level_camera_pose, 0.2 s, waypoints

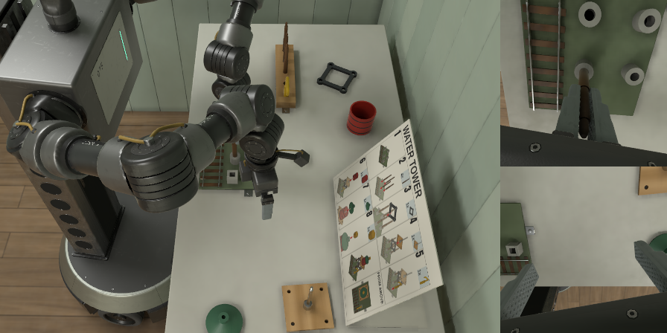R 19 996 629, 0 100 0, 21 0 -98, 110. L -49 1116 877, 0 100 0, 99 0 -15, 10. Base. Camera 1989, 0 82 57, 100 0 0
R505749407500600500521500402110 L488779469500600500599500485010 B500500500

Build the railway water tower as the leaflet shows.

L488783469500600500599500485000
